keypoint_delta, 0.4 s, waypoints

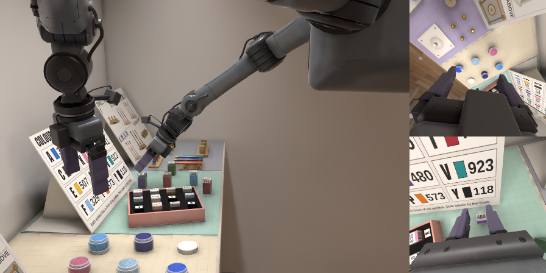R -223 452 1441, -66 75 4, 7 1 100, 37. L -226 268 792, 1 98 20, -69 -14 72, 94. Base. Camera 533, 0 24 97, 100 1 0

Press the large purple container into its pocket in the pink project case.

R500505503500501502500500502 L500500500 B500500500
